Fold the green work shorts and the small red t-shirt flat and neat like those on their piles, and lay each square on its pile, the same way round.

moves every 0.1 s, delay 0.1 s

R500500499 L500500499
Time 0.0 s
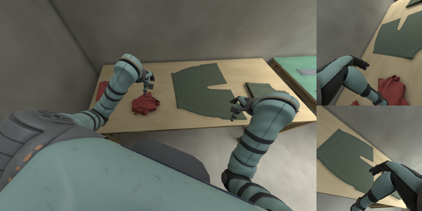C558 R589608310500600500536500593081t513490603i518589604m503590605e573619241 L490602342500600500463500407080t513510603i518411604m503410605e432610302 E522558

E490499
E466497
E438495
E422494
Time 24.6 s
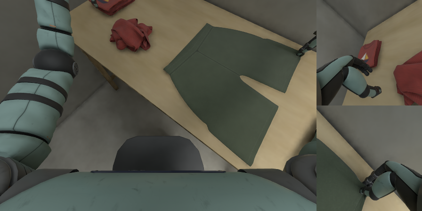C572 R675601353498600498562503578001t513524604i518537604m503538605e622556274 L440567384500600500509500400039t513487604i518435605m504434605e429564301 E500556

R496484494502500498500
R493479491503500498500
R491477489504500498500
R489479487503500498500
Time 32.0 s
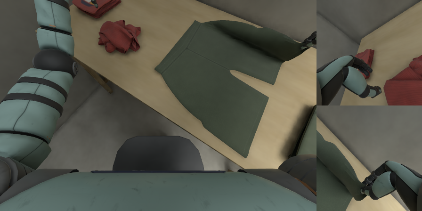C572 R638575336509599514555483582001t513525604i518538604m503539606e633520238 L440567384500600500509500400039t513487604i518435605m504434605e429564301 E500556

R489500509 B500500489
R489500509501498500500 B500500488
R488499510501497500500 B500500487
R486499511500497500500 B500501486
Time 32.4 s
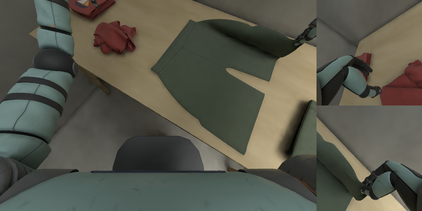C572 R634575340509598515552483583001t513525604i518538604m503539606e632519243 L440567384500600500509500400039t513487604i518435605m504434605e429564300 E500556

R485500512500497500500 B500501485
R484500513500497500500e494494517 B500500484
R483500514500496500500 B500500483
R482499515501496500500 B500500482
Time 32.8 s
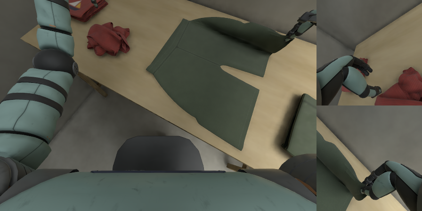C572 R627575346508599515548483586001t513525604i518538604m503539606e631518249 L440567384500600500509500400039t513487604i518435605m504434605e429564300 E500556

R480499514501496500500 B500500482
R479499515500496500500 B501500481
R479500515500496500500 B501500480
R478500516500496500500 B500501479
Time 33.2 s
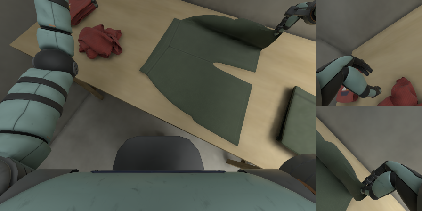C572 R618574354507599516543483589001t513525604i518538604m503539606e627516257 L440567384500600500509500400039t513487604i518435605m504434605e429564300 E500556

R477499515500495500500 B500501478
R475498515501495500500 B500500478
R475500516501496500500 B500500477
R475501516500496500500 B500500477
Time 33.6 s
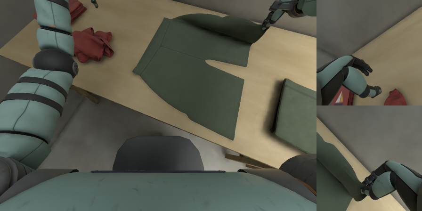C572 R608574361506598516537483591001t513525604i518538604m503539606e623515265 L440567384500600500509500400039t513487604i518435605m504434605e429564300 E500556

R474500515500495500500 B500500477
R473499514500495500500e485497520 B500500476
R472499514500495500500e484496519 B500501476
R472499514501495500500 B500501476
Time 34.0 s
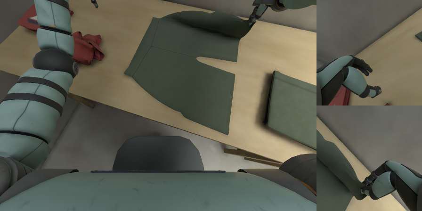C572 R596575368505599516530483594001t513525604i518538604m503539606e617515274 L440567384500600500509500400039t513487604i518435605m504434605e428564300 E500556

R471500513501495500500 B500500476
R472500513500495500500 B500500476
R472500513500495500500 B500500476
R471499512501495500500 B501501476
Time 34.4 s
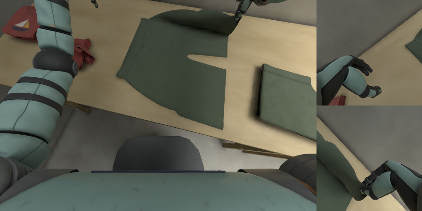C572 R583575375504599516523483596001t513525604i518538604m503539606e610514282 L440567384500600500509500400039t513487604i518435605m504434605e428564300 E500556

R472499511501495501500 B501501476
R472500510500495500500 B500500477
R472500509500496500500e481500514 B500500477
R473499509501496500500e480499514 B500500477
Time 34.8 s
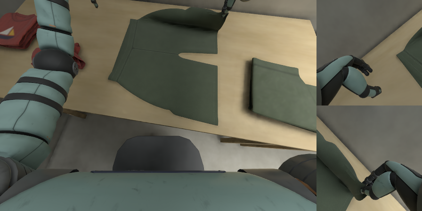C572 R571575380503599517515483597001t513525604i518538604m503539606e604515288 L440567384500600500509500400039t513487604i518435605m504434605e429564300 E500556

R473499508501495500500 B500500478
R473500508500495500500 B500500479
R474499507500496500500 B500501479
R475500506500496500500 B500501480
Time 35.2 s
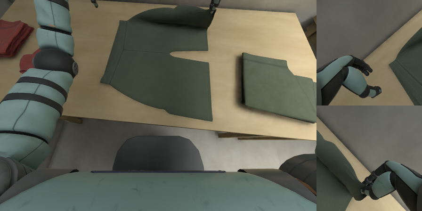C572 R558574384501599517508483598001t513525604i518538604m503539606e595516293 L440567384500600500509500400039t513487604i518435605m504434605e429564300 E500556

R476500505500496500500 B500500481
R477500505501497501500 B500500482
R478499505501497501500 B500500482
R478499504500496500500 B500500483
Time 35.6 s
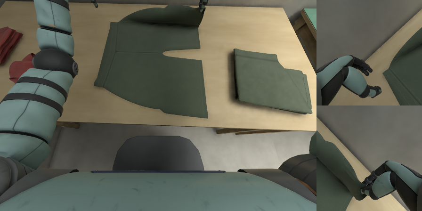C572 R547575387500599517503483598001t513525604i518538604m503539606e589517297 L440567384500600500509500400039t513487604i518435605m504434605e429564300 E500556

R480500503500497500500 B500500484
R482500502501497500500 B500500485
R483500502501497500500 B500501487
R485500502500498500500e486502505 B500501488
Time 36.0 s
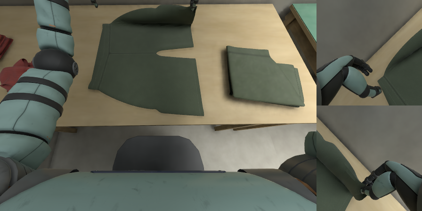C572 R539574389499598517498483598001t513525604i518538604m503539606e583519300 L440567384500600500509500400039t513487604i518435605m504434605e429564300 E500556

R485500501500498500500e487501504 B500500489
R487499501500498500500 B501500490
R490500500500498500500 B501500491
R491500501 B500500492
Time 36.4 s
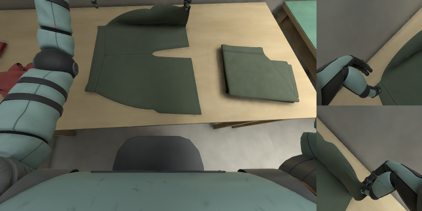C572 R532575390499599517495483598001t513525604i518538604m503539606e578520302 L440567384500600500509500400039t513487604i518435605m504434605e429564301 E500556

R492499500501499500500 B500500493
R493499499501499500500 B500500495
R495500499500499500500 B500500496
hold
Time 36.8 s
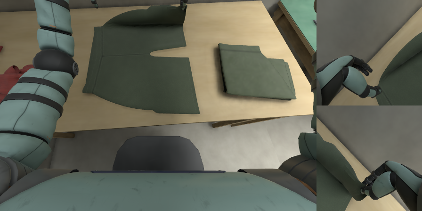C572 R529575391499598517493483598001t513525604i518538604m503539606e576520302 L440567384500600500509500400039t513487604i518435605m504434605e429564301 E500556

R499500499
hold
hold
hold
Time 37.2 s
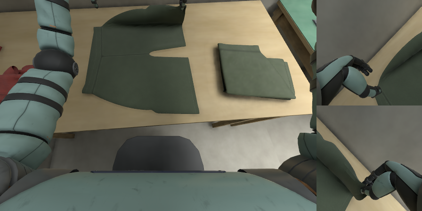C572 R528575391499598517493483598001t513525604i518538604m503539606e575521302 L440568384500600500509500400039t513487604i518435605m504434605e429564301 E500556

hold
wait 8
L493503501
L485508504
L479513506
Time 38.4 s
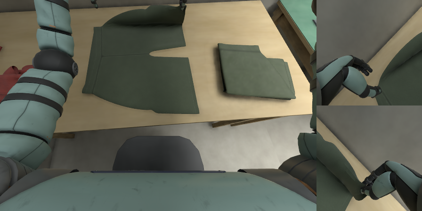C572 R528575391499598517493483598001t513525604i518538604m503539606e575521302 L439568385500600500509500400039t513487604i518435605m504434605e429564301 E500556

L476518508
L476522508499501500500
L476524508
L481526507
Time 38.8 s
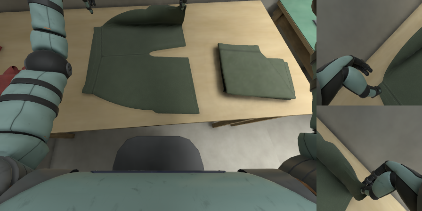C572 R528575391499598517493483598001t513525604i518538604m503539606e575521302 L429576388501600498508498400039t513487604i518435605m504434605e424563300 E500556

L485528506
L489529505500500501500
L493528503
L496523501500500500500
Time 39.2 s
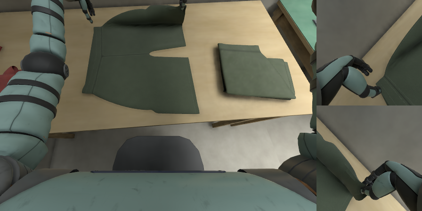C572 R528575391499598517493483598001t513525604i518538604m503539606e575521302 L422589392500600498508498400039t513487604i518435605m504434605e422564299 E500556

L499518501
L500513500
L500509499
L500507498
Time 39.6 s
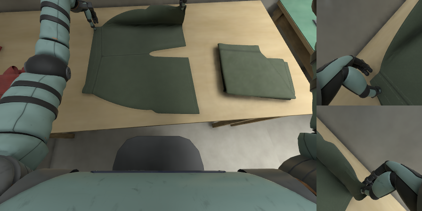C572 R528575391499598517493483598001t513525604i518538604m503539606e575521302 L421597393500600498508498400039t513487604i518435605m504434605e423566298 E500556

L500507498
L501506499
L501506499
hold
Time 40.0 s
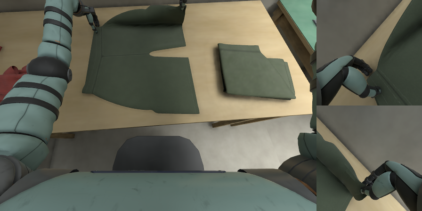C572 R528575391499598517493483598001t513525604i518538604m503539606e575521302 L421601393500600498508498400040t513487604i518435605m504434605e423567298 E500556

hold
L500503499
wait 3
Lm500501500
Lt501495500i500505500m500505500
hold
